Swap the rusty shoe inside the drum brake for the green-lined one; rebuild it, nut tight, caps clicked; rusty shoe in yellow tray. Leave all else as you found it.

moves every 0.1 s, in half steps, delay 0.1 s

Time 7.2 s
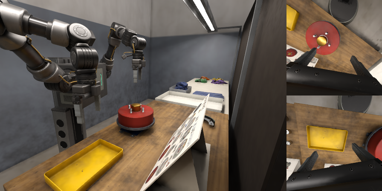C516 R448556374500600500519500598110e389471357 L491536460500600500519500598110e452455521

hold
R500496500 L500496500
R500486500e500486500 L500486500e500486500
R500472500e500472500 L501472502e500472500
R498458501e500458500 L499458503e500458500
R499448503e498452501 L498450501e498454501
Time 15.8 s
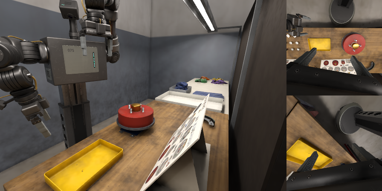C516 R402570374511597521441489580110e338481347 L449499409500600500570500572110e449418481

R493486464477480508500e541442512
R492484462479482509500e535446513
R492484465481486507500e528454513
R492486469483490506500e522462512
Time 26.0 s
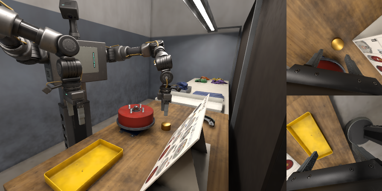C516 R434567392501600501428500570110e388470360 L527576446500600500523500403087e524484503

R582502571e585502555 L422464564499434503500e514472562
R582502571e583504558 L425468560499436503500e507464552
R580502572501500497500e578508562 L434472552500444504500e504472543
R582502571e574508567 L447478539500458504500
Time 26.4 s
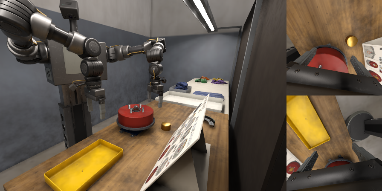C516 R450567406501600501428500570110e406470372 L513569458499600498561499421110e526478514

R580504570e570512569 L463486528500470504500
R576502566502500499500e561512565 L481494515501484502500
R567502559e552510562
R551502543
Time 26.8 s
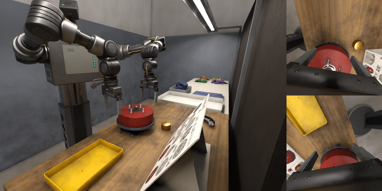C516 R464567418501600502428500570110e419473386 L508568462498600498571500430110e527477517

R535500528
R516500514
R504500507
hold
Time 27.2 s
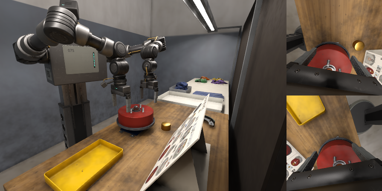C516 R471568423502600502428500570110e422474390 L508568462498600498571500430110e527477517

hold
hold
R502518499 L498518501
R502538499 L498538501500498500500
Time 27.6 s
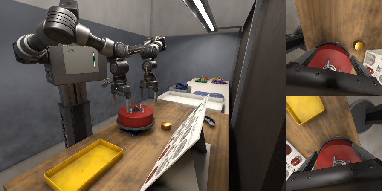C516 R471570423502600502428500570110e423474390 L508570462498600498571500430110e527478516

R502554499 L500552500
R502558499499498498500 L501556497
R501560502 L498560497
R499558503 L497558499
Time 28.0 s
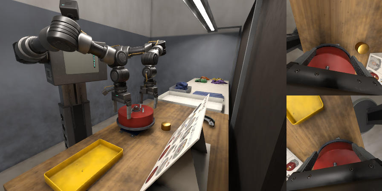C516 R471582423502600502428500569110e425483390 L508582461498600499572501431110e528486514

R501550502 L497548499
R501538502e507522507 L497538499
R506522506 L494522494
R510508512 L488508489
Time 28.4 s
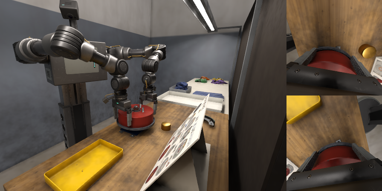C516 R472588424502600501428500569110e426488392 L507588461498600498572500431110e528491513

R511500514 L486500485
R515498516 L483498485
R517498520 L481500481
R520500523 L480500480
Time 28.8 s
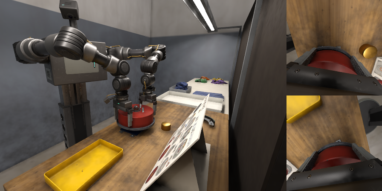C516 R472588424500600500427500569110e427488394 L507588461500600500572500431110e527491510

L479500478
R522500524
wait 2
R521498525 L478498476e496494483
R521490525 L478492476e497486485
R521478525 L478478476e498478489
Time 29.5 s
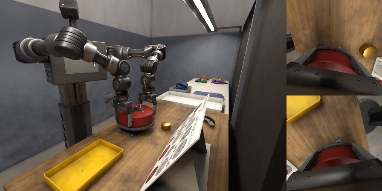C516 R472588424500600500427500569110e428488394 L507588461500600500572500431110e527490510

R521458525e504470509 L478458476e497466492
R521438525e503454508 L478438476e498452494
R519428526e504444509 L476428477e497444492
R519436526e505450511 L476436477e498448489
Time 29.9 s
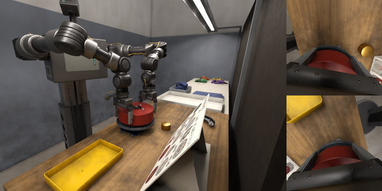C516 R472580424500600500427500568110e427481394 L507580461500600501573501431110e527484510

R518440524e504452509 L476442477e499452491
R520444523e504454509 L478444476e499454491
R519442526e504454509 L478442476e498454489
R517440527506504494500e504452509 L476440477e499450491
